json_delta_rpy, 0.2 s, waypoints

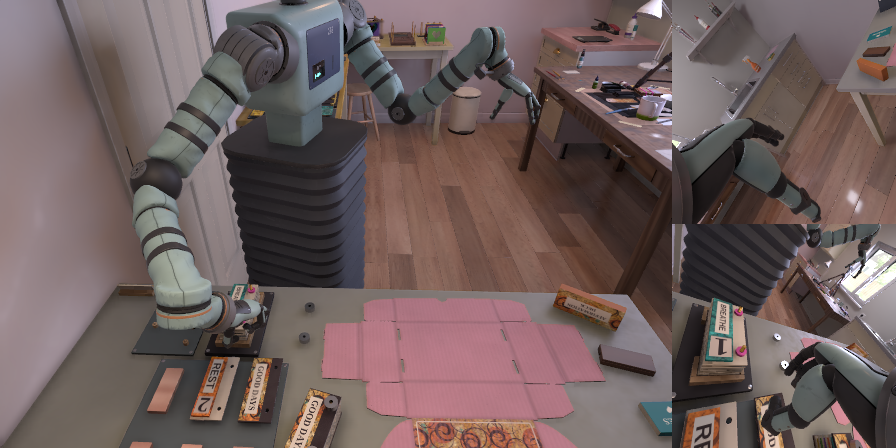R 152 -566 910, -9 4 -100, 42 91 0, 20, tips 14 16 91, 14 62 92, 5 37 62. L 525 183 1116, 0 0 -100, -100 0 0, 81, tips 13 10 103, 18 -89 104, 3 -90 105. Base. Camera 527 -976 1519, -34 75 -57, 92 40 -3

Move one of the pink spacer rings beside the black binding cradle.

{"right": {"position": {"x": -21.1, "y": 23.6, "z": 0.0}, "rotation": {"roll": 2.0, "pitch": 3.0, "yaw": 22.1}, "grip": 0.21, "thumb": {"thumb_x": -0.3, "thumb_y": 0.5, "thumb_z": -0.7}, "index": {"index_x": -0.2, "index_y": -1.8, "index_z": -0.1}, "middle": {"middle_x": 0.0, "middle_y": 0.2, "middle_z": 0.5}}, "left": {"rotation": {"roll": -0.1, "pitch": 0.0, "yaw": 0.0}}}
